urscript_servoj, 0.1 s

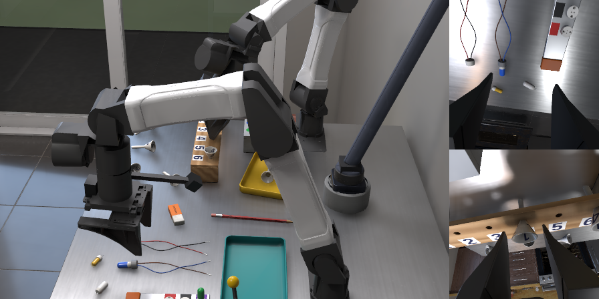R joints 34 -13 130 38 106 30, 301 -166 70, 49 0 -87, -1 100 0, 45. L joints 0 22 78 77 88 -3, 396 294 117, 3 -3 -100, 6 100 -3, 75. Camera 211 1195 851, 4 -85 -52, -100 -5 1
servoj([0.6003, -0.2339, 2.2637, 0.6714, 1.8504, 0.5295]) # right
rq_move(103) # right
servoj([0.0056, 0.3910, 1.3679, 1.3517, 1.5365, -0.0507]) # left
rq_move(0) # left

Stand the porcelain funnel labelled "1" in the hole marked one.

servoj([0.6002, -0.2287, 2.2772, 0.6496, 1.8504, 0.5304]) # right
